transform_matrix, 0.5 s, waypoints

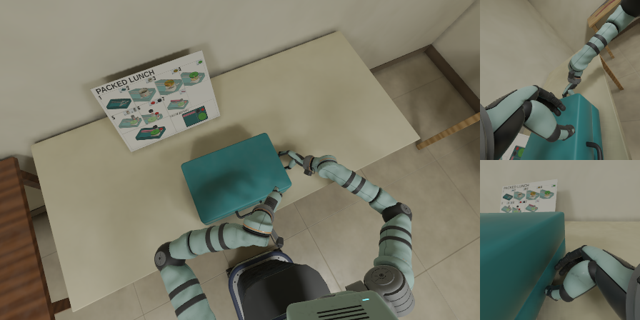R 585 -184 812, 0 74 -67, 100 0 0, 31, tips 13 18 105, 18 61 106, 3 61 106. L 435 -59 983, 11 -13 -99, -63 76 -17, 28, tips 13 -19 104, 18 -60 105, 3 -60 106. Base. Camera 358 129 1823, 28 -16 -95, -35 -93 5
right matrix: 0.003 1.000 -0.003 0.585 0.671 0.000 0.742 -0.184 0.742 -0.004 -0.671 0.812; gripper: 0.031; thumb: 0.013 0.018 0.105; index: 0.018 0.061 0.106; middle: 0.003 0.061 0.106
left matrix: -0.768 -0.632 0.108 0.435 -0.641 0.756 -0.132 -0.059 0.002 -0.171 -0.985 0.983; gripper: 0.028; thumb: 0.013 -0.019 0.104; index: 0.018 -0.060 0.105; middle: 0.003 -0.060 0.106
base: 0.000 0.000 0.000

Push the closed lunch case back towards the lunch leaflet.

right matrix: 0.002 1.000 -0.001 0.585 0.671 0.000 0.742 -0.189 0.742 -0.002 -0.671 0.818; thumb: 0.013 0.017 0.104; index: 0.020 0.061 0.106
left matrix: -0.768 -0.632 0.108 0.435 -0.641 0.756 -0.133 -0.059 0.002 -0.171 -0.985 0.983; thumb: 0.012 -0.019 0.104
base: 0.000 -0.001 0.000
